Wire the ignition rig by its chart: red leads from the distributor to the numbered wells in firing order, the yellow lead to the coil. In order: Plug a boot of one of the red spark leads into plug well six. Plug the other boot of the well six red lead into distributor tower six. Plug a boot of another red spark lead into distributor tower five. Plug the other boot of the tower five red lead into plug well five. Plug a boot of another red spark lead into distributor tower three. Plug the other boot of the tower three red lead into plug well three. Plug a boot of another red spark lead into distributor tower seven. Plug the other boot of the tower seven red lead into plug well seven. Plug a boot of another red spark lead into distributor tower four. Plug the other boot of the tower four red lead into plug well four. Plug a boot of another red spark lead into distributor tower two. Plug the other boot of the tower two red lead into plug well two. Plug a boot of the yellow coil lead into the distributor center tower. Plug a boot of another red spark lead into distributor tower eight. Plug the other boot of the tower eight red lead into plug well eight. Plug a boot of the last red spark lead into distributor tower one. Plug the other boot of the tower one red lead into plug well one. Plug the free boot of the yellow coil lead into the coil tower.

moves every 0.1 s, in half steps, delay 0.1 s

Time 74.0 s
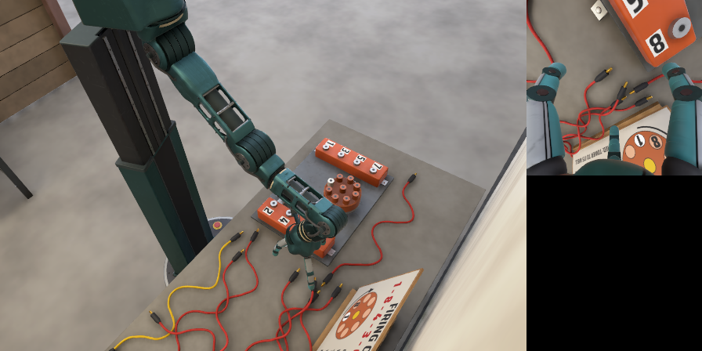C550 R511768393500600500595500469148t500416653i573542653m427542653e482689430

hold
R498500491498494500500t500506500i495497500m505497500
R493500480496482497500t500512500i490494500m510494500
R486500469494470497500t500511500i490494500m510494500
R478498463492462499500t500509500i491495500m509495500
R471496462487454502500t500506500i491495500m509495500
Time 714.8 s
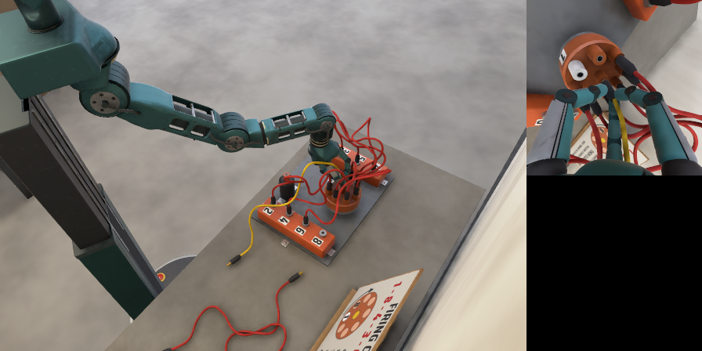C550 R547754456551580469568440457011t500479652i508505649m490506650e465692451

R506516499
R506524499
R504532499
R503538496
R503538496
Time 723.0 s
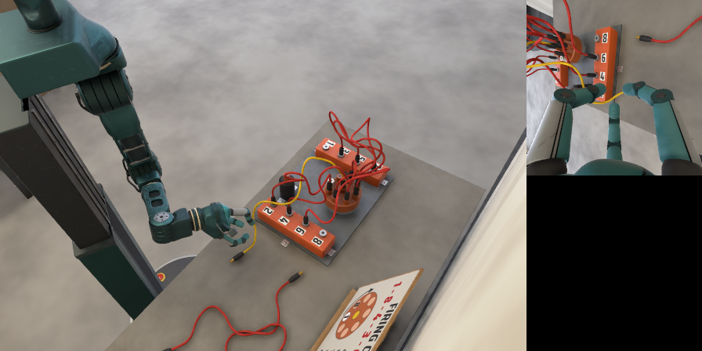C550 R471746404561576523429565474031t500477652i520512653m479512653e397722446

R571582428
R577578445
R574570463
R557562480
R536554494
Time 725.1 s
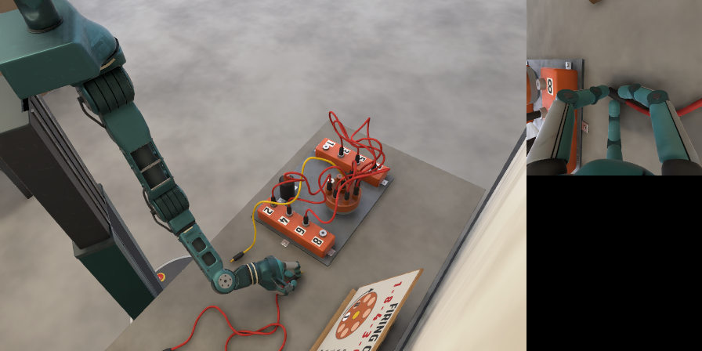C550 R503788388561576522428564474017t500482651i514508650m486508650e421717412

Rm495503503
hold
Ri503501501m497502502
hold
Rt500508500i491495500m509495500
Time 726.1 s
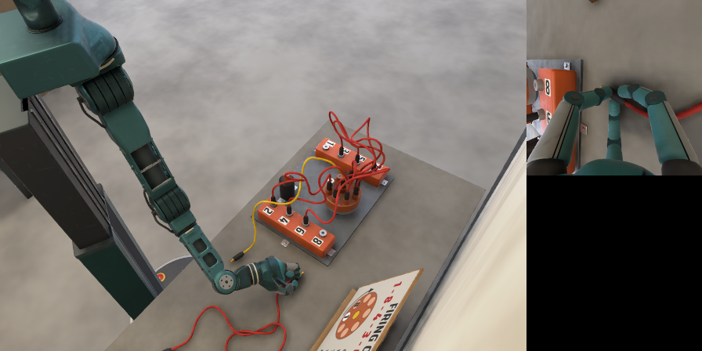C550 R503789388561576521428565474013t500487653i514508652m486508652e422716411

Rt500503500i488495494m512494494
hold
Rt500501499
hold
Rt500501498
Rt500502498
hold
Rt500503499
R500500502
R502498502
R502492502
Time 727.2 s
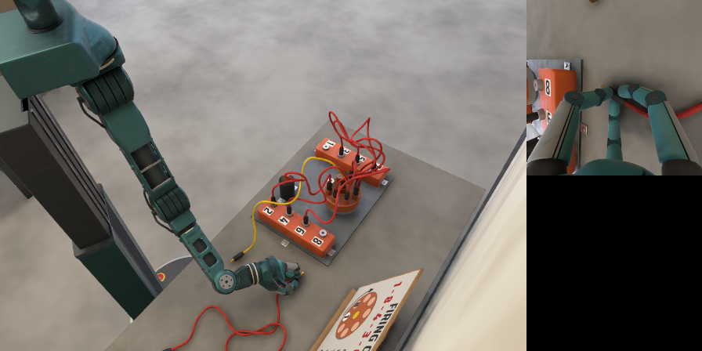C550 R503789388561577521428564474013t500488652i514508652m486508652e422716412

R500486500
R498482500
R500478500
R500478500
R500482500
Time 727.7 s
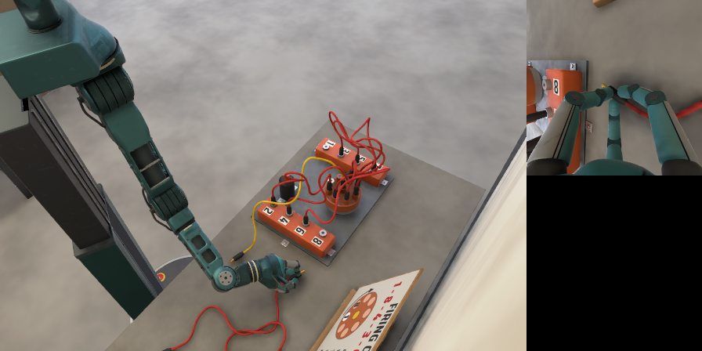C550 R503785389561577521428564474011t500490651i513508652m487508652e420717414

R500490500t500498501
hold
hold
hold
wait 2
R498482500
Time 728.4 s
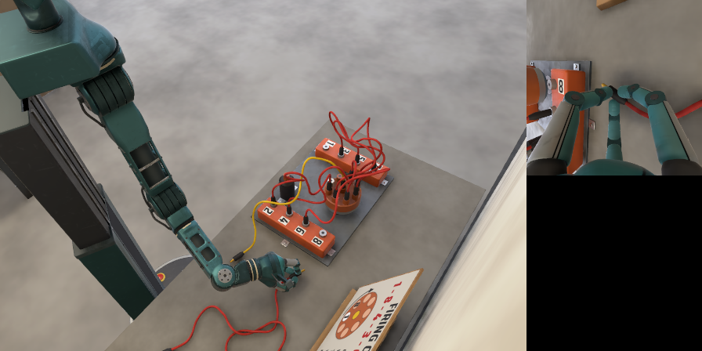C550 R503783389561577521428564474012t500488652i513508652m487508652e419718416

R494462499
R490444498503498496500
R486434497506498491500
R481426492509498483500
R476424489513496476500
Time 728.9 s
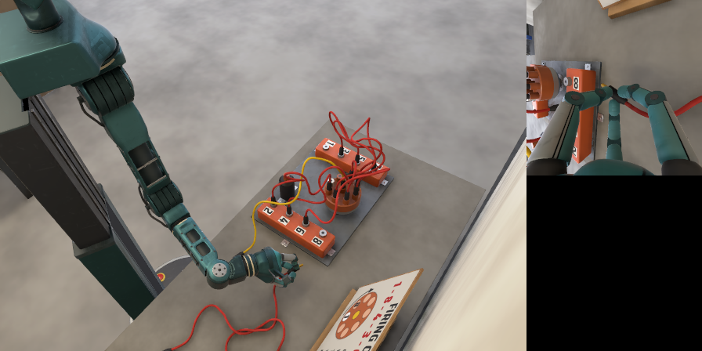C550 R502773388563574523430567474012t500488652i513508652m487508652e415720419

R474424485513494474500
R472424485513494474500
R471426482513494476500
R469426482512492478500
R467426480512492480500
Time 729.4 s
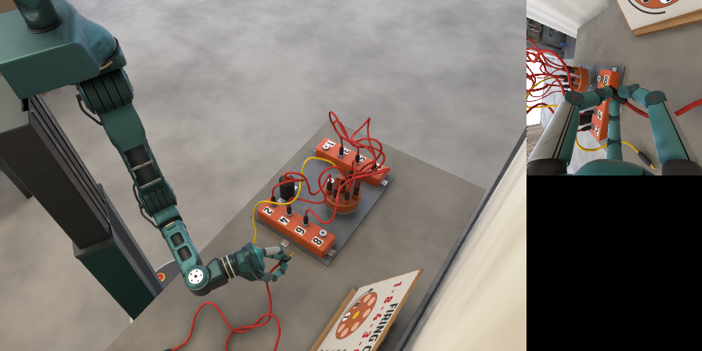C550 R495752385576556533448583480012t500488652i513508652m487508652e411720419

R466424477512492480500
R464426477514490480500
R464428477514488480500
R466428475514488482500
R468428474514490482500
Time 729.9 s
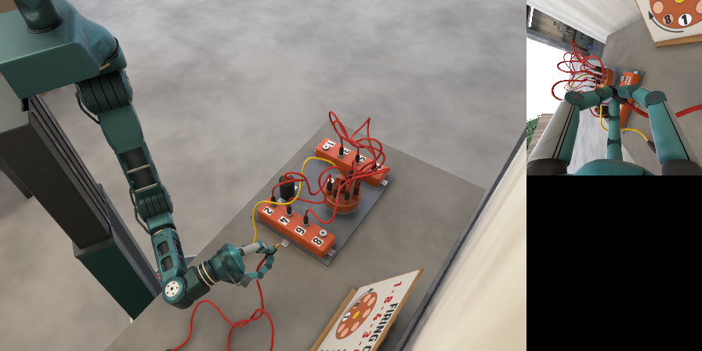C550 R486732379581537545465593487012t500488652i513508652m487508652e410719412

R470426474514490482500
R471426472514488480500
R471428470514488480500
R471428468515488483500
R473428469515488483500
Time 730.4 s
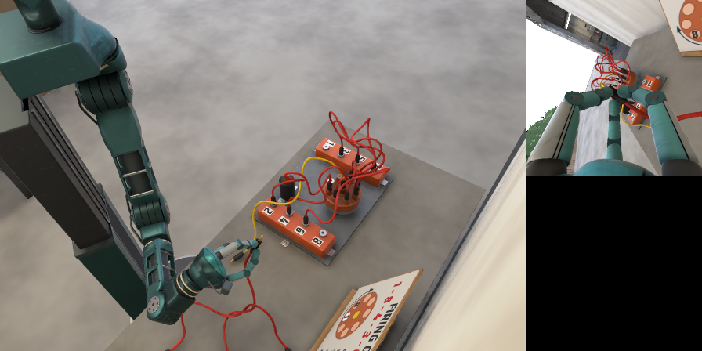C550 R478712372581517557482598496012t500488652i513508652m487508652e411715402

R475426469515488483500
R475428469515490483500
R474426467515490485500
R473426469517490485500
R475426469515488485500
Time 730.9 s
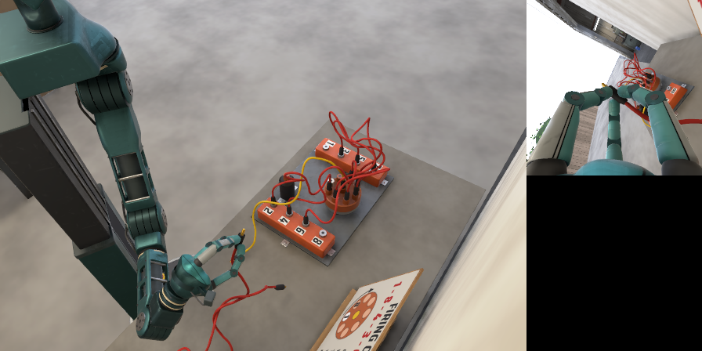C550 R470692364575496566497600509012t500488652i513508652m487508652e411709392

R475426471512490490500
R473422471507490495500
R473420472503490496500
R473420472500492498500
R474420475500492500500
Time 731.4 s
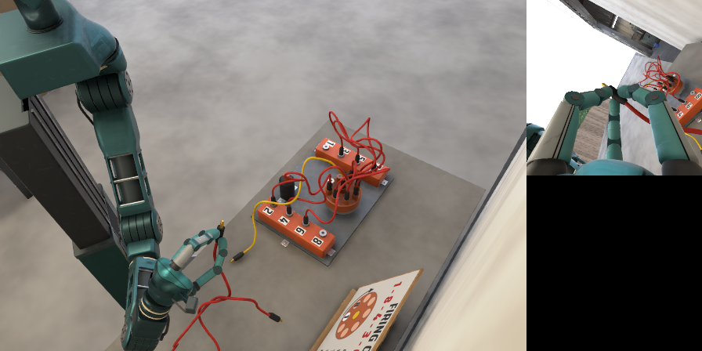C550 R463672356568485572503598518012t500488652i513508652m487507652e412702382

R476418477500492500500
R479418480500494500500
R481418482500494500500
R484414487
R486414489500496498500
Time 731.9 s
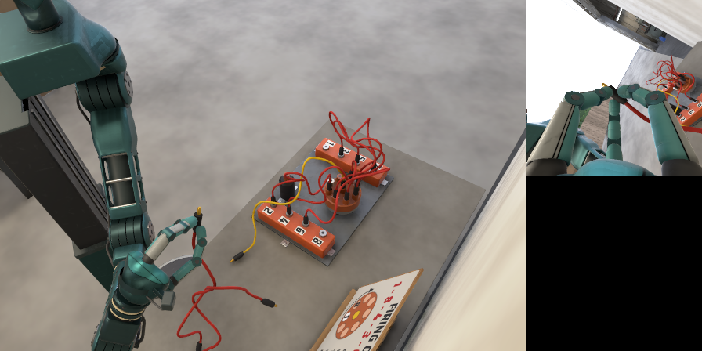C550 R457651350563485576502598517012t500488652i513508652m487507652e411693372

R491424494
R496434497
R500450500
R500464500
R500482502
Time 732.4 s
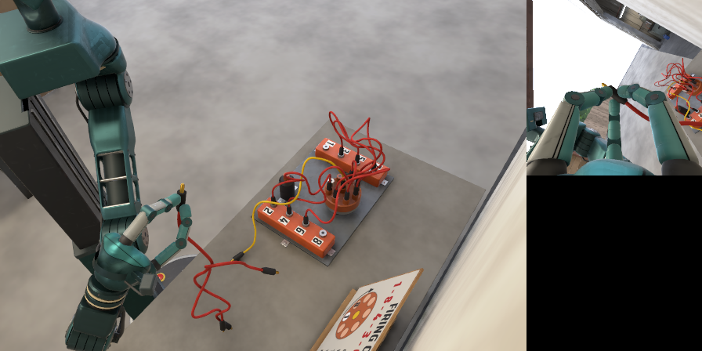C550 R455632348561485577502598518012t500488652i513508652m487507652e411685366

hold
R500500500
hold
hold
hold
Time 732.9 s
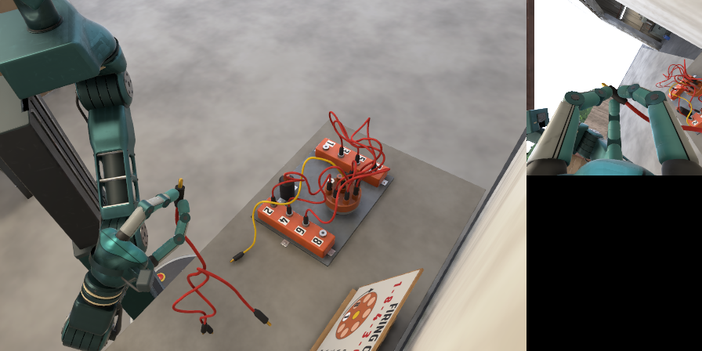C550 R455630348562485577502598518012t500488652i513508652m487507652e411684366

hold
hold
hold
hold
hold
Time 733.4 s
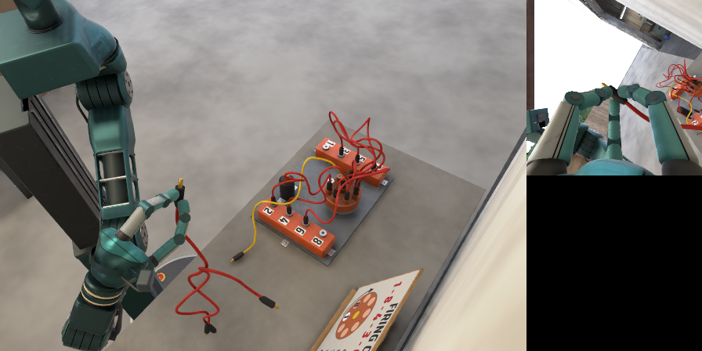C550 R455630348561485577502598518012t500488652i513508652m487507652e411684366

hold
hold
hold
hold
hold
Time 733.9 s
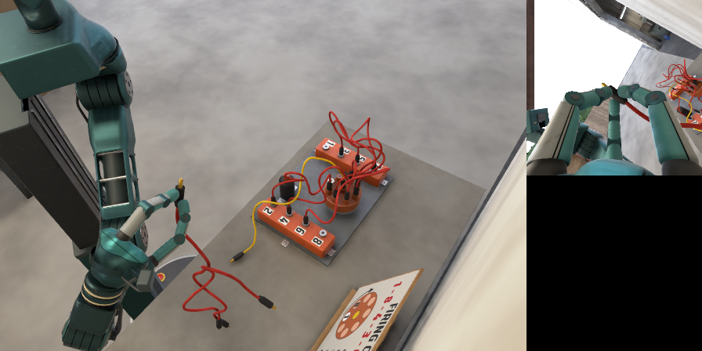C550 R455630348561485577502598518012t500488652i513508652m487507652e411684366

hold
hold
hold
hold
hold
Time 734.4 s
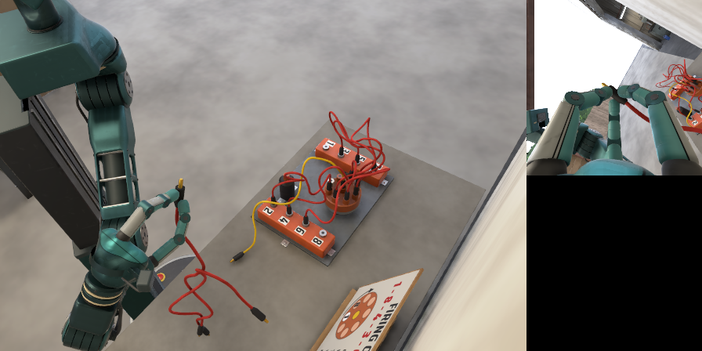C550 R455630348562485577502598518012t500488652i513508652m487507652e411684366

hold
hold
hold
hold
hold
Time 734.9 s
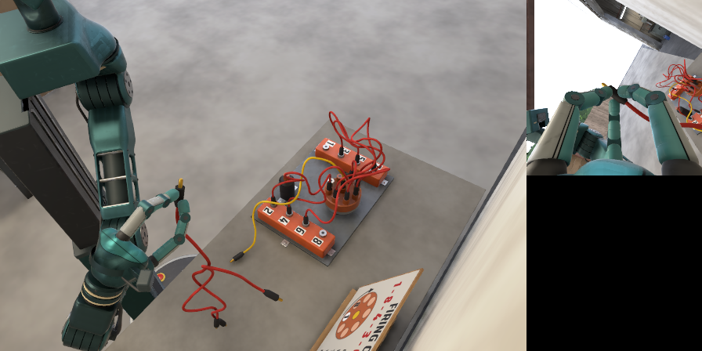C550 R455630348561485577502598518012t500488652i513508652m487507652e411684366

hold
hold
hold
hold
hold
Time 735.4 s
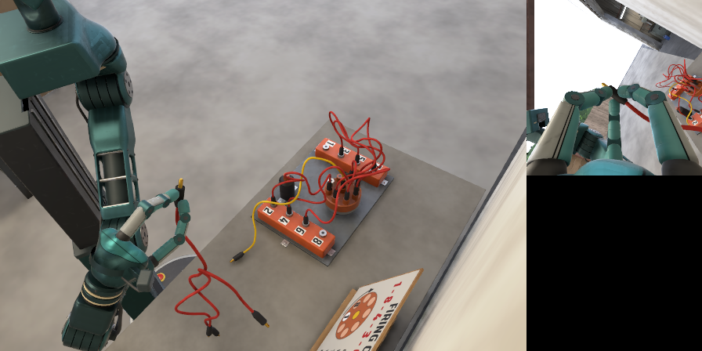C550 R455630348561485577502598518012t500488652i513508652m487507652e411684366

hold
hold
hold
hold
hold
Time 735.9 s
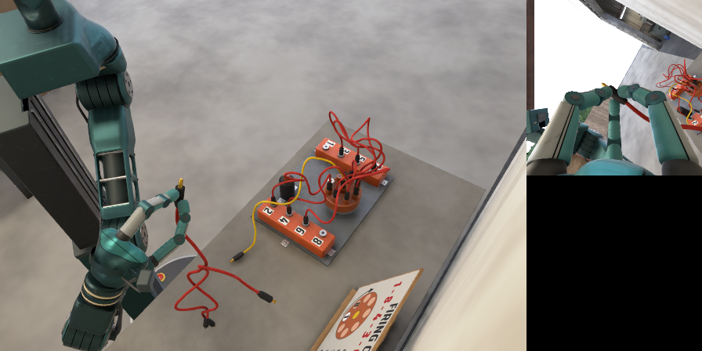C550 R455630348561485577502598518012t500488652i513508652m487507652e411684366

hold
hold
hold
hold
hold
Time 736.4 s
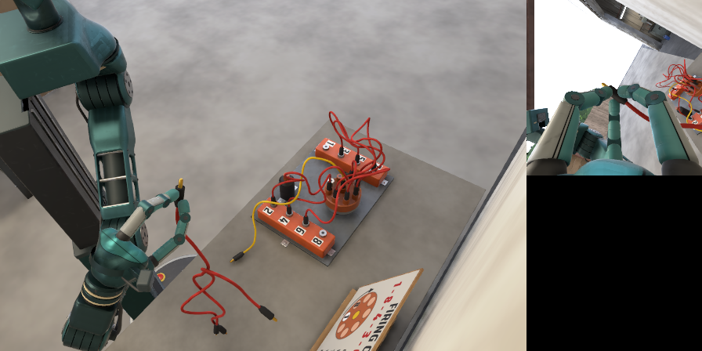C550 R455630348561485577502598518012t500488652i513508652m487507652e411684366

hold
hold
hold
hold
hold
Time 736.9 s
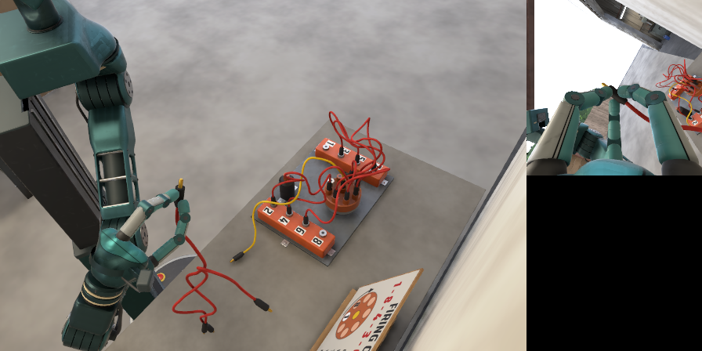C550 R455630348561485577502598518012t500488652i513508652m487507652e411684366

hold
hold
hold
hold
hold
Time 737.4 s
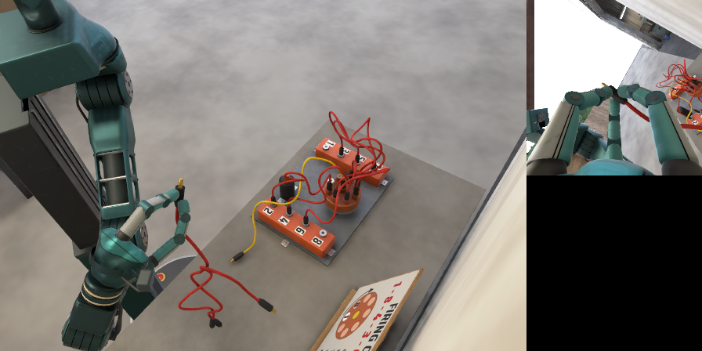C550 R455630348561485577502598518012t500488652i513508652m487507652e411684366

hold
hold
hold
hold
hold
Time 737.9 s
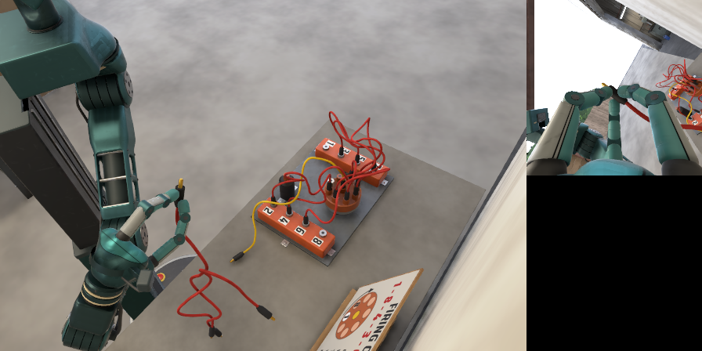C550 R455630348561485577502598518012t500488652i513508652m487507652e411684366

hold
hold
hold
hold
hold
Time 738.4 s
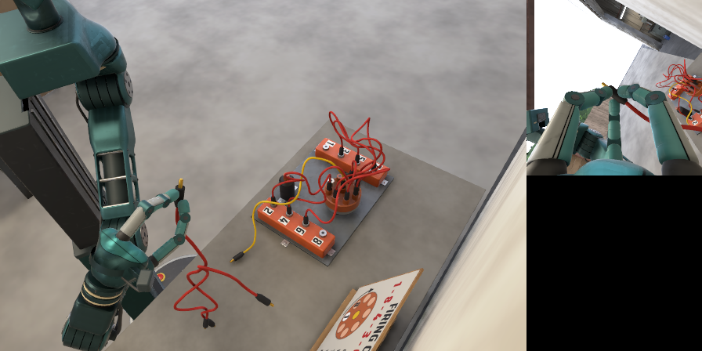C550 R455630348561485577502598518012t500488652i513508652m487507652e411684366

hold
hold
hold
hold
hold
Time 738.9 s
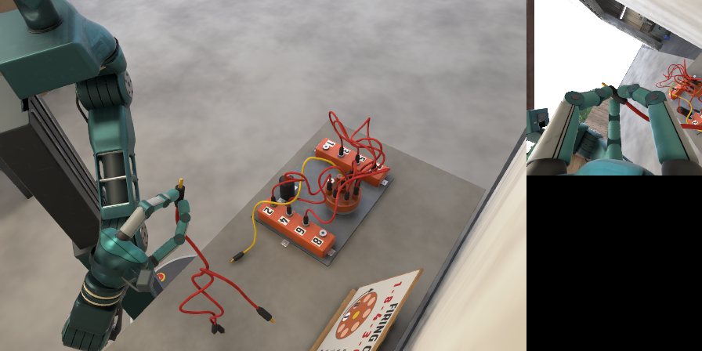C550 R455630348561485577502598518012t500488652i513508652m487507652e411684366

hold
hold
hold
hold
hold
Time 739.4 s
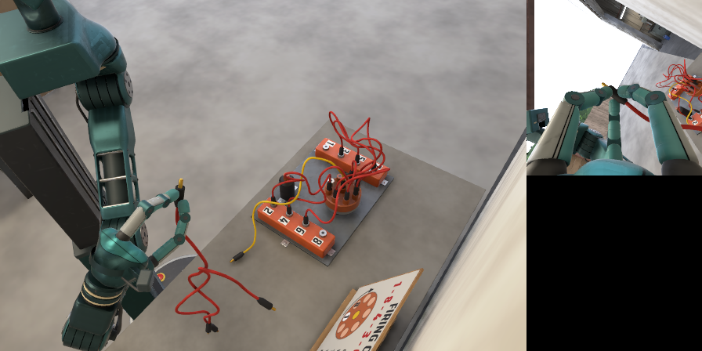C550 R455630348561485577502598518012t500488652i513508652m487507652e411684366

hold
hold
hold
hold
hold
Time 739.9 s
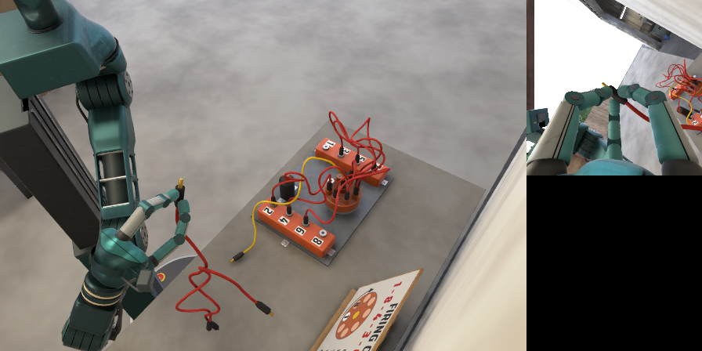C550 R455630348561485577502598518012t500488652i513508652m487507652e411684366

hold
hold
hold
hold
hold
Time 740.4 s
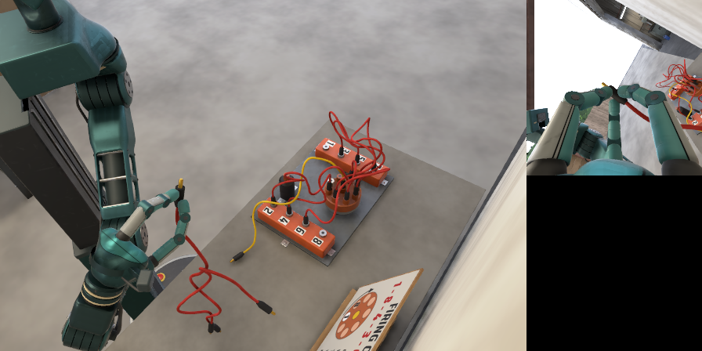C550 R455630348561485577502598518012t500488652i513508652m487507652e411684366

hold
hold
hold
hold
hold
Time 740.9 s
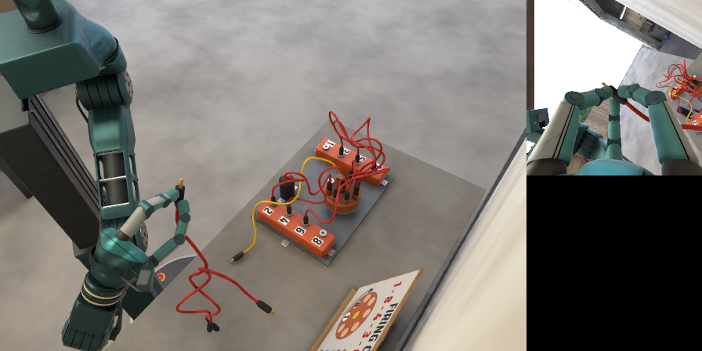C550 R455630348561485577502598518012t500488652i513508652m487507652e411684366

hold
hold
hold
hold
hold
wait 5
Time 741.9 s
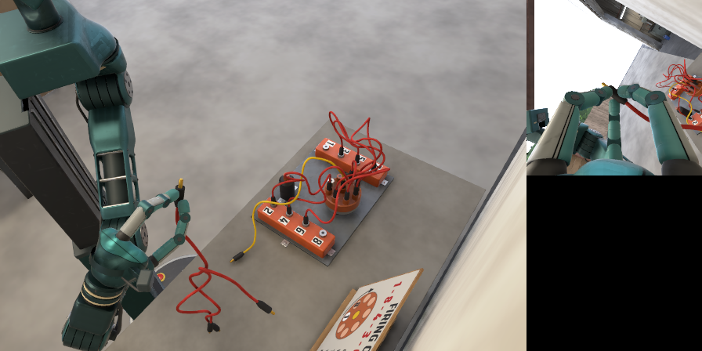C550 R455630348561485577502598518012t500488652i513508652m487507652e411684366

hold
hold
hold
hold
hold
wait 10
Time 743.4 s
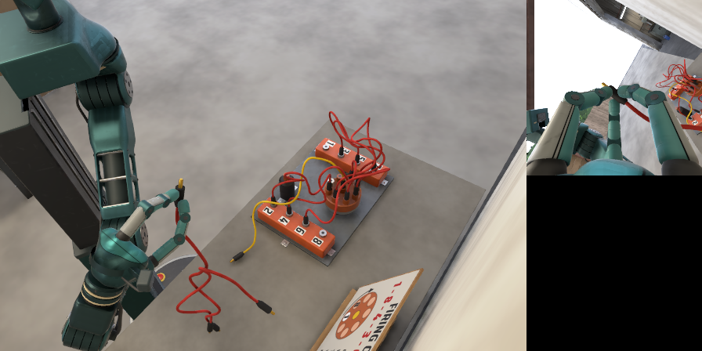C550 R455630348561485577502598518012t500488652i513508652m487507652e411684366

hold
hold
hold
hold
hold
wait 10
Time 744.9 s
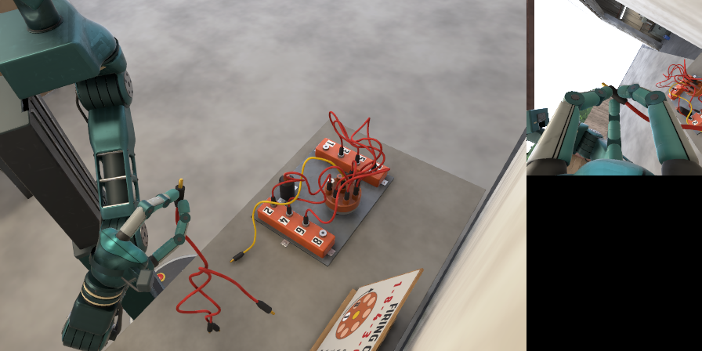C550 R455630348561485577502598518012t500488652i513508652m487507652e411684366

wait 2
R500434502
R500400502
R500530500
R500670498
R500548500
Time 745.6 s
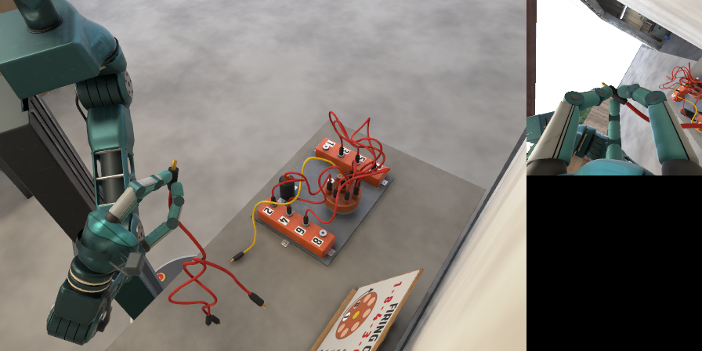C550 R455623348561486578502599517012t500488652i513508652m487507652e412681364

R502366502500498500500
R499454504
R498632502
R498544500
R502366502
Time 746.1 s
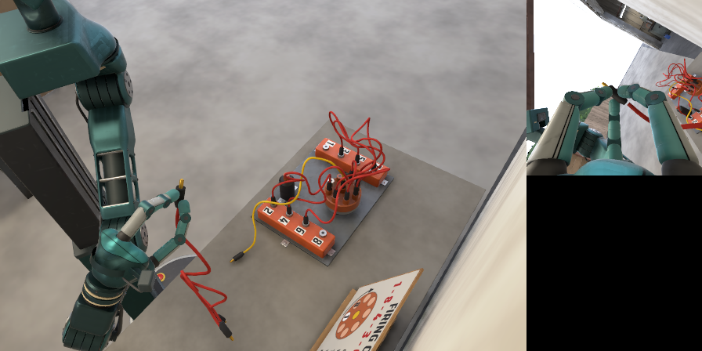C550 R455635348561485578502598518012t500487652i513508652m487507652e411686367

R502456502
R500632500
R498544500
R500366502
R499456504
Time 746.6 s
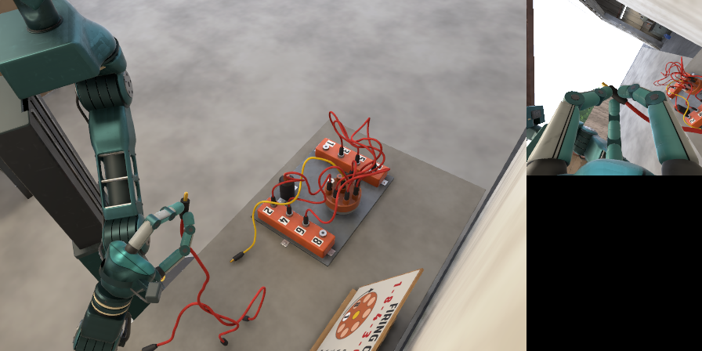C550 R455634348561483577502598519012t500488652i513508652m487507652e411686367

R500632502
R500542498
R502364500
R500456502
R498646502
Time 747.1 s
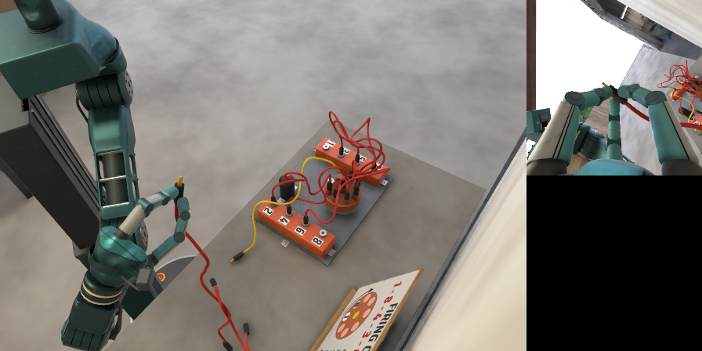C550 R455622348561484578502598518012t500488652i513508652m487507652e412681364

R498610500
R502458502
R502416502
hold
R498494502
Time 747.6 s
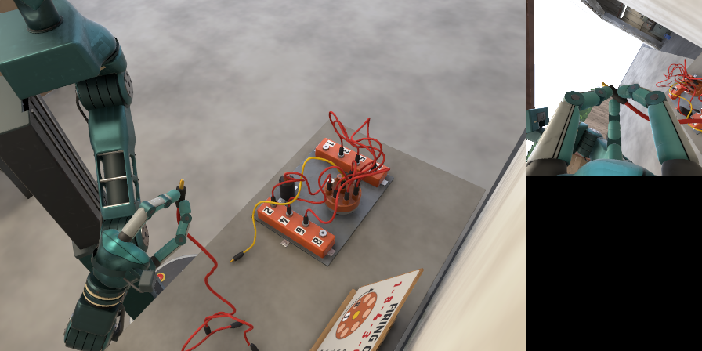C550 R455629348561485578502598518012t500488652i513508652m487507652e412684365

hold
hold
hold
hold
hold
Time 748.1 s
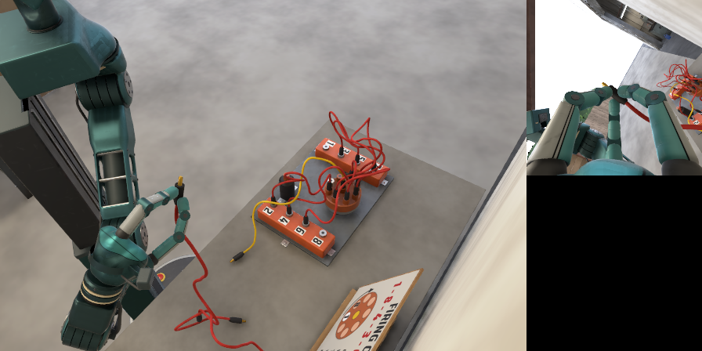C550 R455628348561485578502598518012t500488652i513508652m487507652e412684365

hold
hold
hold
R500500500
hold
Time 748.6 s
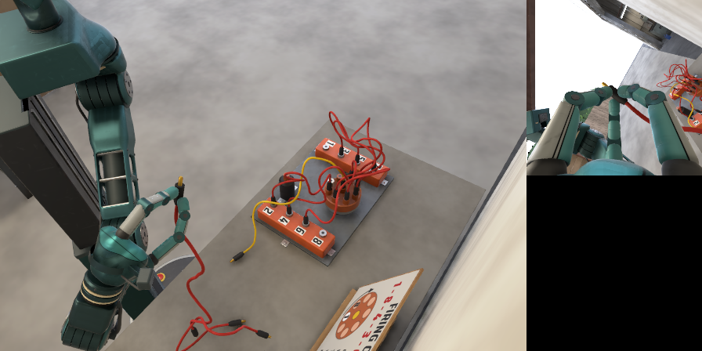C550 R455628348561484578502598518012t500488652i513508652m487507652e412684365

hold
hold
hold
hold
hold
